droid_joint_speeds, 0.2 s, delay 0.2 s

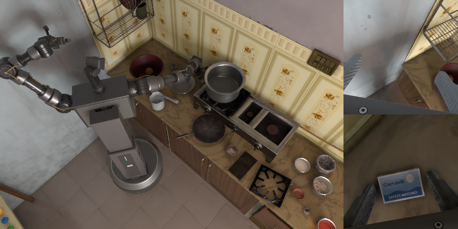R joints 36 63 -42 39 -61 -24 -43, 397 -782 819, 2 -28 -96, -100 -7 0, 75. L joints 166 34 -98 118 -80 25 -10, 422 193 1515, 74 -10 -66, -14 -99 0, 110. Torso joints 824. Base. Camera -1011 -311 2692, 51 -6 -86, -22 -97 -6

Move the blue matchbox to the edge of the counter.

[0.00, 0.01, 0.00, 0.01, -0.01, 0.00, 0.00, 0.35, 0.00, 0.00, 0.00, 0.00, 0.00, 0.00, 0.00, 0.00, 0.000, 0.000, 0.000, 0.00]
